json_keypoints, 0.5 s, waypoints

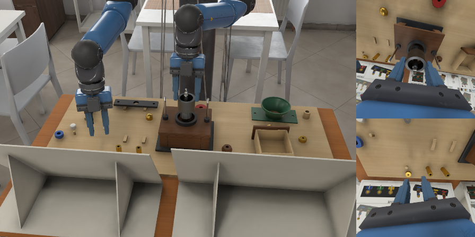R 628 -246 113, 20 5 -98, -25 97 0, 31. L 525 -4 173, 21 0 -98, 1 100 0, 51. Base. Camera 1393 53 787, -78 -7 -63, -9 100 0
{"right": {"points": [604.3, -253.0, 230.6, 634.9, -271.1, 113.2, 621.9, -221.8, 113.3]}, "left": {"points": [499.6, -3.5, 290.7, 524.9, 31.9, 173.4, 524.2, -39.3, 173.4]}, "base": [0.0, 0.0, 0.000]}

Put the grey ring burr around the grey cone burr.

{"right": {"points": [603.2, -252.4, 230.2, 634.1, -271.0, 112.9, 621.2, -221.7, 112.8]}, "left": {"points": [498.2, -3.3, 277.0, 523.6, 27.0, 159.7, 523.0, -34.4, 159.7]}, "base": [0.1, 0.1, 0.000]}
